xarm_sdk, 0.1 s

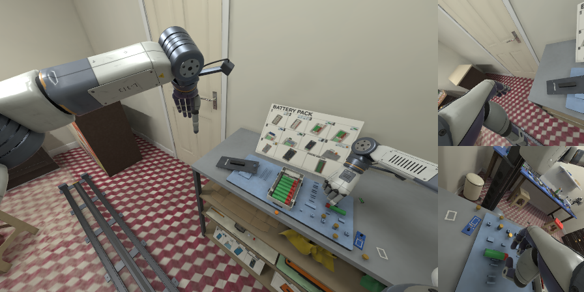R 364 -532 54, 1 -1 -100, -38 93 -1, 9, tips 18 30 106, 18 64 108, 6 44 74, -10 40 66, -22 39 59. L 589 -40 341, 0 0 -100, -100 0 0, 96, tips 15 12 123, 21 -106 124, 4 -106 125, -13 -107 122, -28 -104 102. Base. Camera 136 -20 559, 79 -18 -58, -23 -97 0
right.set_servo_cartesian([364.0, -531.8, 54.2, -179.3, 0.5, -157.7])
right.set_gripper_position(83)
right.move_thumb(17.7, 29.7, 106.4)
right.move_index(18.0, 64.4, 108.3)
right.move_middle(5.8, 43.6, 73.9)
right.move_ring(-9.9, 40.2, 65.9)
right.move_little(-21.6, 39.3, 59.5)
left.set_servo_cartesian([589.0, -39.6, 341.2, -180.0, 0.0, -90.0])
left.set_gripper_position(850)
left.move_thumb(15.0, 12.0, 123.1)
left.move_index(21.1, -105.7, 124.2)
left.move_middle(4.0, -106.2, 125.3)
left.move_ring(-12.6, -106.9, 121.5)
left.move_little(-28.2, -104.4, 102.2)
base.move(0.0, 0.0, 0.0)

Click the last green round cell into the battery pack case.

right.set_servo_cartesian([351.7, -538.0, 47.0, -179.8, -0.1, -144.9])
right.set_gripper_position(81)
right.move_thumb(17.6, 29.1, 106.5)
right.move_index(17.9, 63.6, 108.3)
right.move_middle(5.7, 43.7, 74.2)
right.move_ring(-9.9, 40.2, 65.4)
right.move_little(-21.4, 39.4, 59.5)
left.set_servo_cartesian([588.9, -39.6, 341.2, -180.0, 0.0, -90.0])
